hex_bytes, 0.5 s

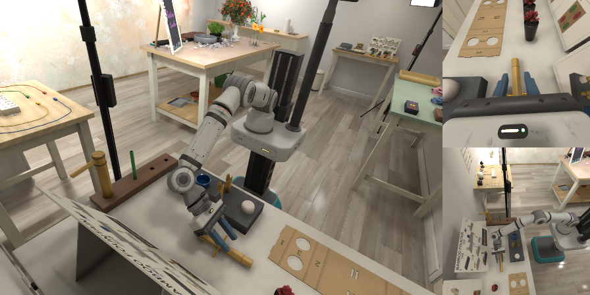R 83 591 391, 67 62 -40, -51 0 -86, 34. Base. Camera 647, 6 56 82, 99 -10 0

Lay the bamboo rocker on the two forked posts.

76C7F19778097EE7DC9FB800800800
